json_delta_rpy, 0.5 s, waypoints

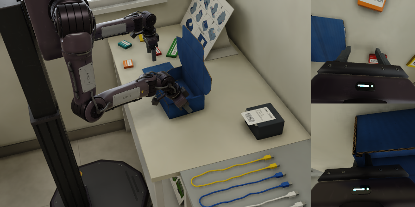R 467 -117 26, 48 0 -88, 2 100 0, 9. L 463 352 35, 1 0 -100, 2 100 0, 76. Base. Camera -5 -1249 1099, 21 74 -64, 94 -34 -8

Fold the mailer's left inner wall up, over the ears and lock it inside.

{"right": {"position": {"x": -2.4, "y": -2.9, "z": -17.7}, "rotation": {"roll": -0.2, "pitch": -1.2, "yaw": -0.4}, "grip": 0.07}, "left": {"position": {"x": -1.7, "y": -4.6, "z": -18.5}, "rotation": {"roll": 0.0, "pitch": 0.1, "yaw": 1.0}}, "base": {"forward": 0.0, "left": 0.1, "turn_left": 0.0}}
